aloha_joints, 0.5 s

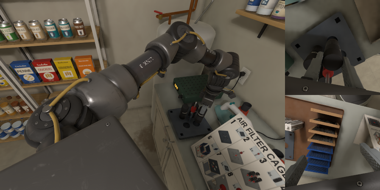R joints 148 62 -127 139 -82 28 161, 342 -390 1238, 0 0 -100, 0 100 0, 110. L joints 100 17 -128 66 -61 22 -108, 642 254 1038, 0 0 -100, -94 -35 0, 39. Torso joints 883. Base. Head 54 43. Camera 100 68 1584, 43 59 -69, 81 -59 0
[1.738, 0.299, -2.230, 1.147, -1.068, 0.390, -1.893, 0.35, 2.590, 1.077, -2.225, 2.433, -1.426, 0.493, 2.810, 1.00, 0.883, 0.000, 0.000, 0.000, 0.944, 0.754]

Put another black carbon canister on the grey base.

[1.670, 0.305, -2.179, 1.106, -1.082, 0.334, -1.930, 0.26, 2.589, 1.076, -2.226, 2.433, -1.426, 0.491, 2.810, 1.00, 0.883, 0.000, 0.000, 0.000, 0.942, 0.755]
